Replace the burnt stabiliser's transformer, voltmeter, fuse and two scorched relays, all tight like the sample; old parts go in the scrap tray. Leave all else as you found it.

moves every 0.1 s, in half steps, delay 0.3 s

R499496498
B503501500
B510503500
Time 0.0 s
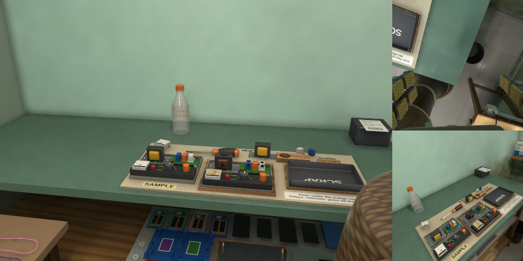C522 R644566444500600500598500521132e611422378

B520507500
B528509500
B532511500
R496498500 B532511500
B528510500
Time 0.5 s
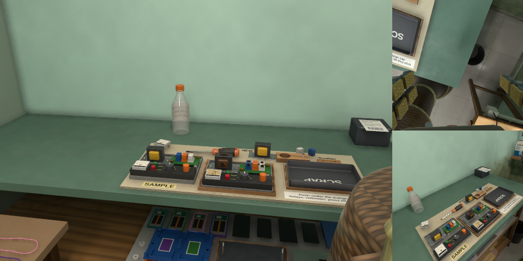C522 R641566450500600501598500521132e608422385

B520506500
B510503500
hold
hold
hold
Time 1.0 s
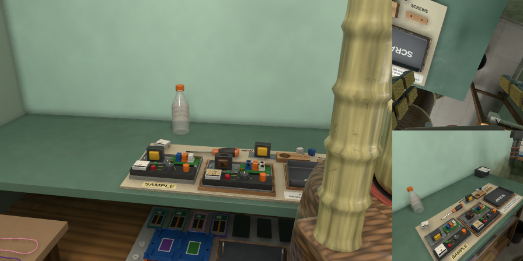C522 R634566461500600500598500521132e602422394

hold
hold
hold
hold
hold
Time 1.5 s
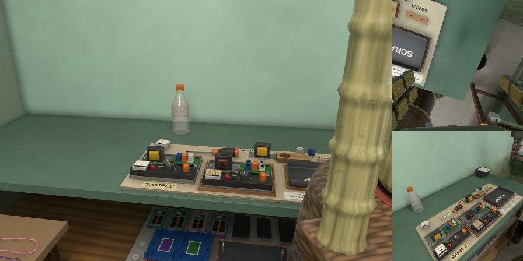C522 R634566461500600500598500521132e602422395

R478502504500494500460
R451508514500486500460
R419516526499478498460
R402518532500472500500
R392522534500468500500
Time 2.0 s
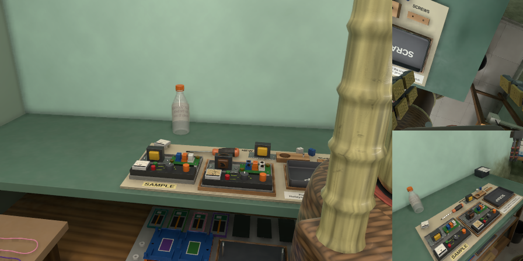C522 R630567462500600500597500525132e600423396

R392522534501468502460
R394522533501468502460
R394520533502470504460
R392522534501470502460
R392522534501468502460
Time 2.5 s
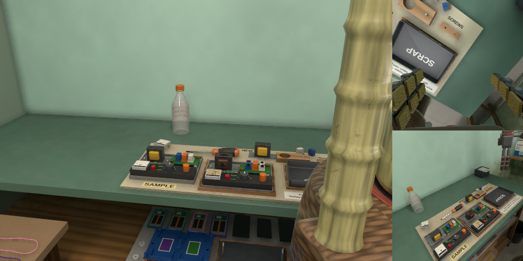C522 R605573471501600499587499549101e590425403

R392522534501468502460
R392522534502468504464
R393520536502468504500
R393520536501468502500
R395520535501470502500
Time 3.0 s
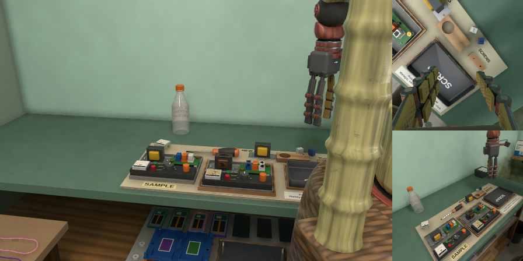C522 R580579479501600499572500569060e580429410

R395522535501470502500
R395522535501468502500
R395522535501468502500
R395522535501468502500
R397522536502468504500
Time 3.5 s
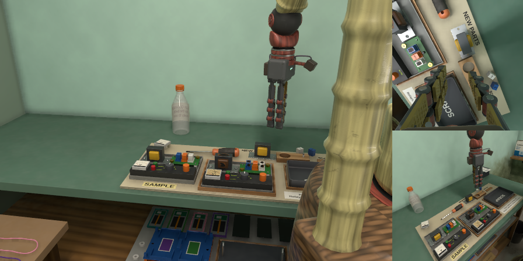C522 R550586489501600499549500587038e563438420

R399528535502470504500
R408534531501472502500
R437538521501480502500
R468538511
R493526503502496504500
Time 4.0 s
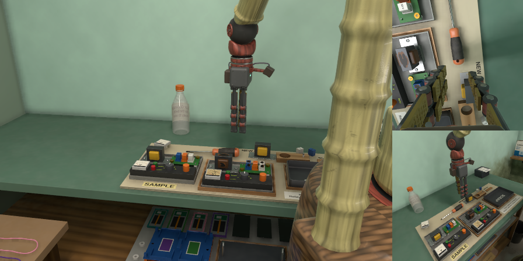C522 R524593497501600499524500597038e549450427

R502510499
R504498498503500501500
hold
hold
hold
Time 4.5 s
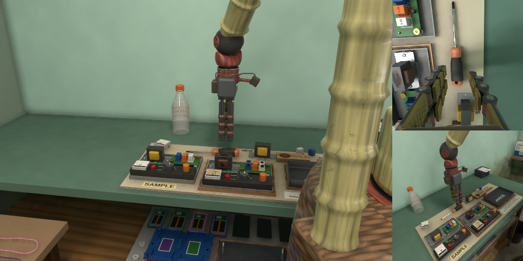C522 R520599499500600500519500598038e546455430

R503496501
R504504498
R507522497
R508542494498498501500
R506552495
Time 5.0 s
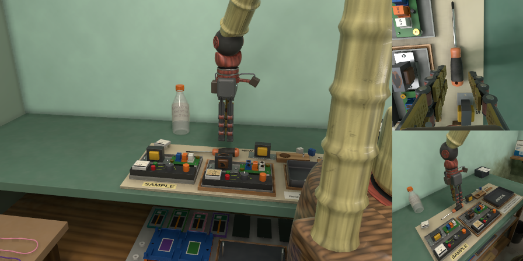C522 R519599499500600500519500598038e546455430

R504552498
R503546496
R503530496
R503512496
hold
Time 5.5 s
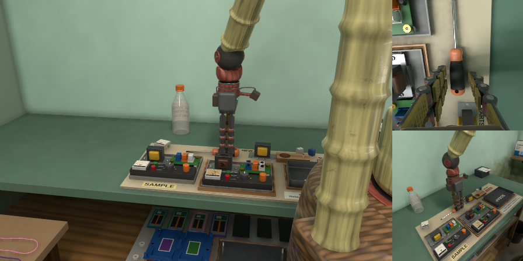C522 R520611499500600499519501598038e545462434

hold
R504496498500500500462
hold
hold
hold
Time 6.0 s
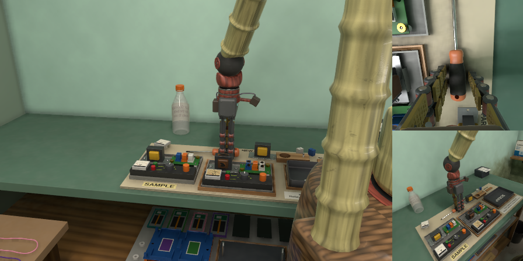C522 R520614499500600500519500598038e545464435

R501496497
hold
hold
hold
hold
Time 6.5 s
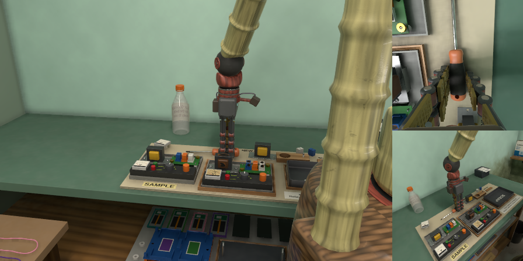C522 R520614499500600499519501598027e545464435

hold
hold
hold
hold
hold
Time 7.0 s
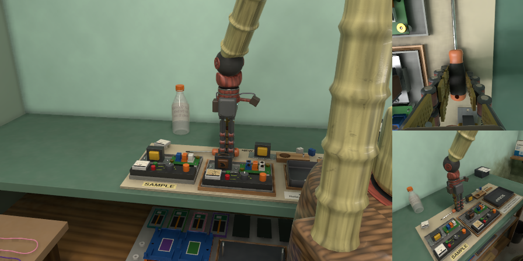C522 R520614499500600499519501598027e545464435

hold
hold
R505494497
hold
R503494496
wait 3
R502472499501500497506
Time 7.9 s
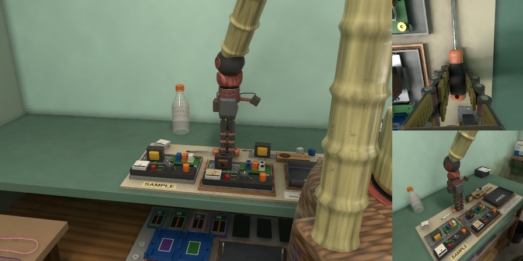C522 R521614498500600499519500598027e545464435

R502444499500500496500
R500408500500500491500
R501392497497500488500
R500380500497500484500
R504380498494506483500
R521394483492530479500
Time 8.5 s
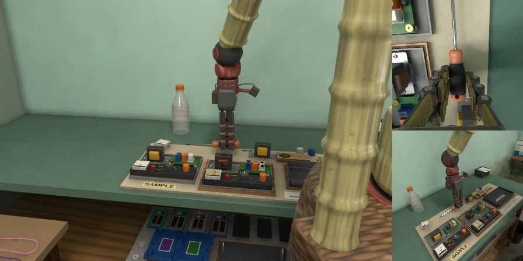C522 R520605498503600500519500598027e545458431

R541412469491558476500
R558440454487578473500
R564458449483590475500
R567472446478594477500
R567472446475594481500
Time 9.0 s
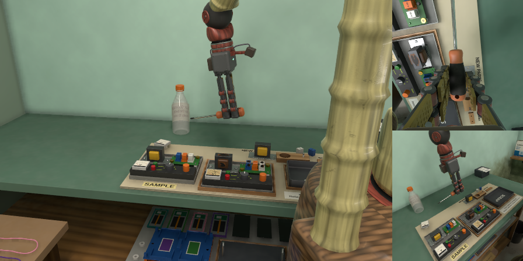C522 R525577494519598491543500590027e545445424

R566472444473594484500
R566472444472596489500
R564472445471596494500
R563472446471594499500
R556478451472584502500
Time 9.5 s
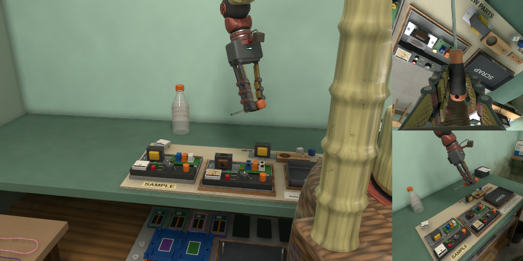C522 R541570482514589457595500532027e556446429

R547488460476572505500
R532508474485546505500
R515526490493522503500
R504536498
R498536501497500499500
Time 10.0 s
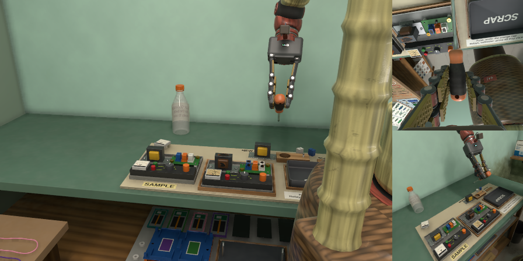C522 R554565471476577441593500462027e575445430

R500536500
R502536499
R504536500501500502500
R503536501
R503536501
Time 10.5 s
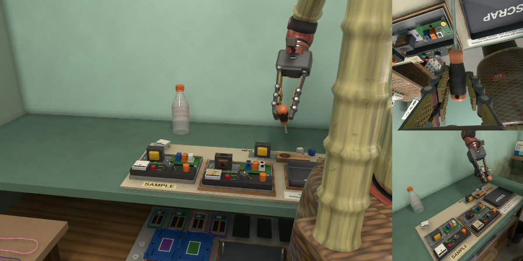C522 R555575471473575440591500458027e576452435

R502536499500500500500
R502534499498500501500
R502536499
R502534504
R505530506502500499500
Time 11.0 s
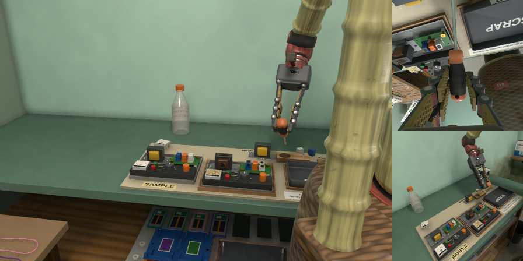C522 R556584472472575440591500458027e576457439

R510506517513500494500
R517480530525500488500
R519460540538500482500
R520458546546500480500
R521462548548500479500
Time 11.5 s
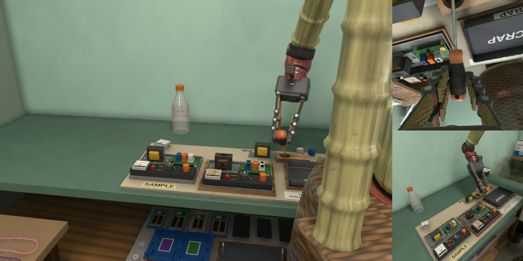C522 R557592473473575440591500458027e577463442

R523470549547500477500
R524476550547498477500
R524482550547498477500
R521486543541498480500
R516490532533500486500
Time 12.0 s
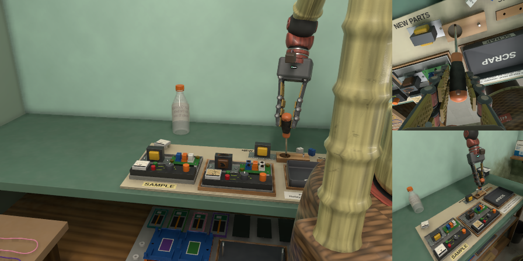C522 R562583486488596474590500457027e574443427

R510492517521500492500
R505496506
hold
hold
hold
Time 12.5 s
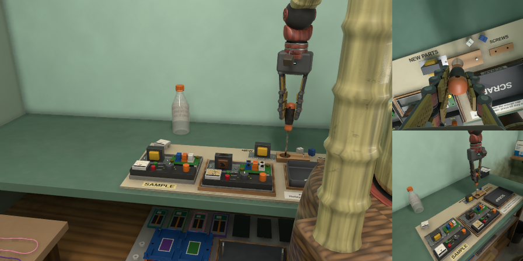C522 R566581494499600499591500458026e572438420

R497492488502500499490
R493486481
R491470478
R492458479
R481460474
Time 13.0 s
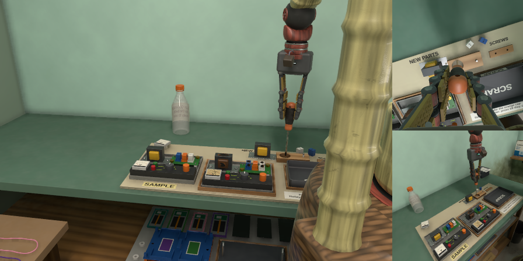C522 R566581494500600500591500458026e572436419

R469478459
R468490456
R475492466
R485494478
R495498489
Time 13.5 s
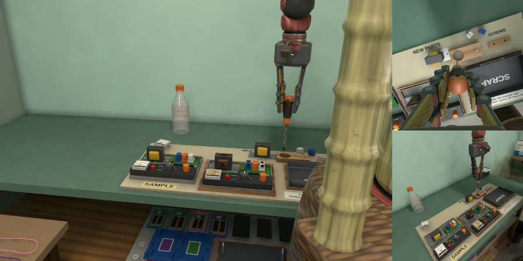C522 R562574488500600500591500458026e570431413

hold
R502498499
hold
hold
R496478495501508502500
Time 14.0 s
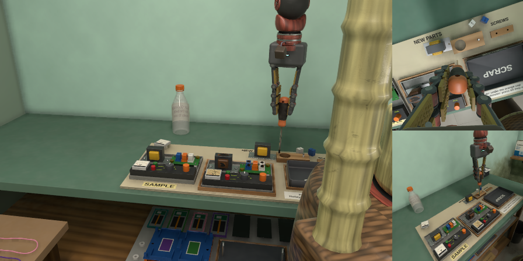C522 R558574483500600500591500458025e568429410

R484460494501520502500
R454454491502548499500
R425466483500576500500
R406478479500596500500
R400484481500602500500
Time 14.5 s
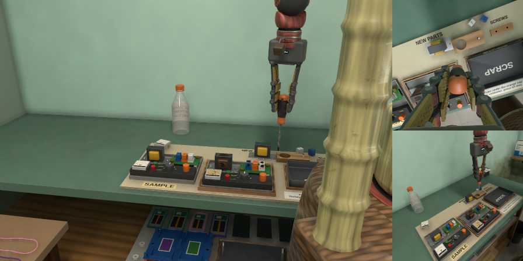C522 R556570483499600501588501453025e568428408

R400486481500604500500
R402488481501604502500
R404488480502604504500
R404488480502604504500
R406494481501602502500
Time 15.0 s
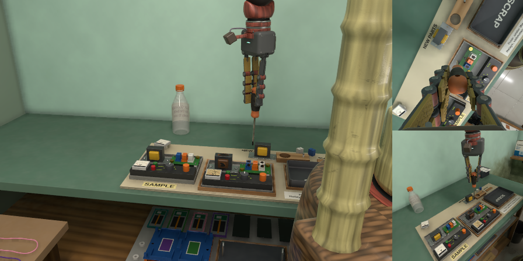C522 R534565478501600500530500405025e558426404

R414504482501594502500
R441518488501564502500
R472526493501534502500
R495520498499514503500
R503508496
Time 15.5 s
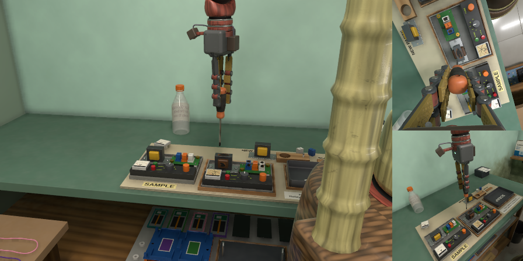C522 R510564473501600501446501416025e547427402

hold
hold
hold
hold
hold
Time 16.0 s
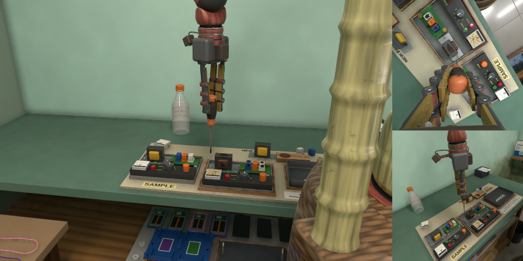C522 R506568473500600500433500425025e545430404

hold
hold
hold
R504518498
R504538498
R505548497
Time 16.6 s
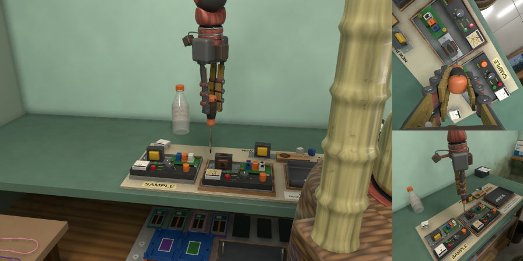C522 R506569473500600500434500425025e545430404

R502538499
R504528498
R503518496
R503508496
hold
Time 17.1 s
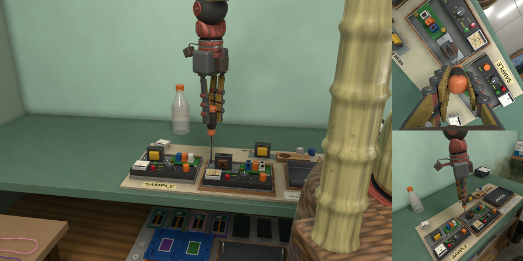C522 R506578473500600500434500425025e543435408

hold
hold
R504504498501456502500
R504504498501414502500
R505506497501388502500
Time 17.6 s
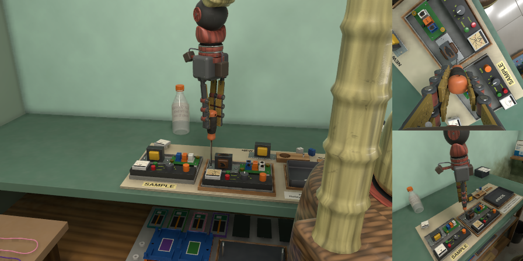C522 R506579473500600500433500425025e542435409

R504506498501386502500
R504504498501384502500
R504504498500386500500
R504504498501386502500
R504504498501386502500
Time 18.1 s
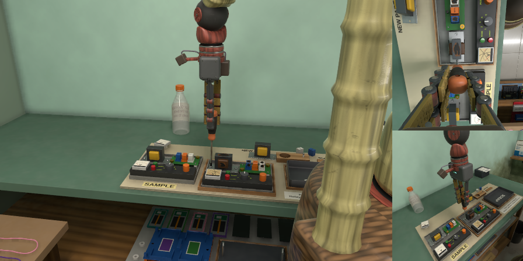C522 R506579473500600500503500400025e542435409

R504504498501384502500
R504504498500384500500
R504504498500386500500
R504504498500386500500
R504504498500386500500
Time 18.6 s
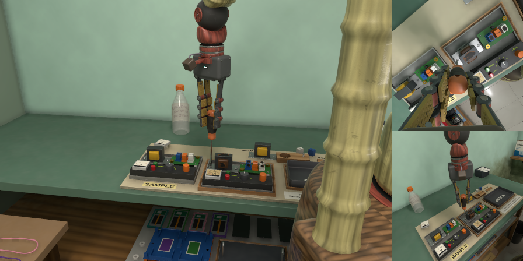C522 R506579473500600500585500448025e542435409

R504504498500386500500
R504504498500386500500
R504504498500384500500
R504504498500384500500
R502504499500386500500
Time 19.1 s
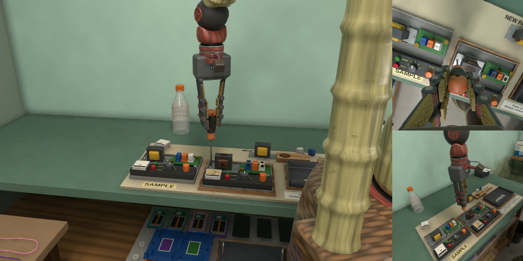C522 R506579473500600500591500541025e543435409

R501504497502386499500
R501504497502386499500
R503504496502386499500
R504504498500386500500
R504504498500384500500
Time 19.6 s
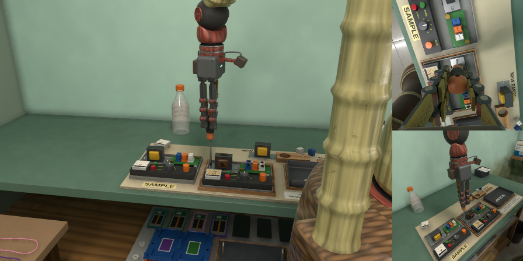C522 R506579473500600500516500599025e542435409

R503502496502392499500
R503494496502428499500
R503486496502476499500
R504484498502538499500
R504488498502584499500
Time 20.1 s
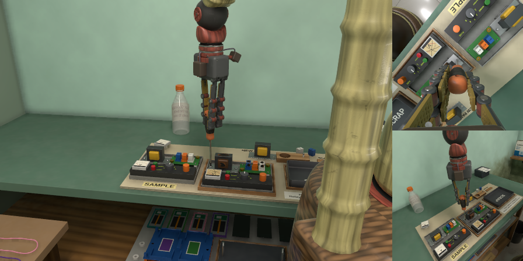C522 R506579473500600500430500571025e542435409

R505494497500608500500
R504496498501612502500
R504496500501612502500
R504496498500612500500
R504496498500614500500
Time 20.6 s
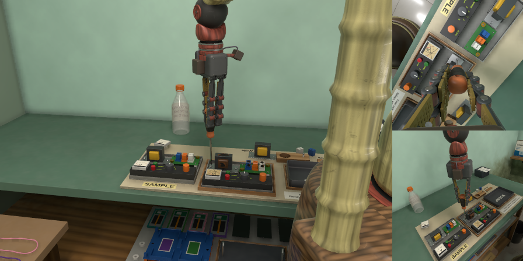C522 R506578473500600500473500596025e543434408

R504496498500614500500
R505498497500614500500
R505496497500614500500
R503498496500614500500
R503496496501612502500
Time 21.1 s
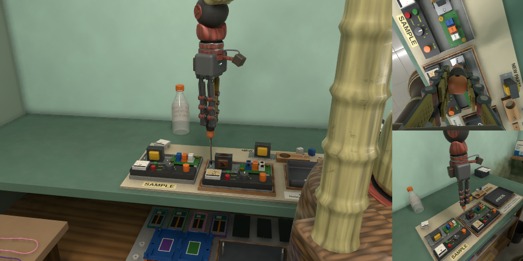C522 R506578473500600500565500576025e543434408

R503496496503612501500
R503496496502614499500
R503496496500614500500
R501498497500614500500
R501496497501614502500
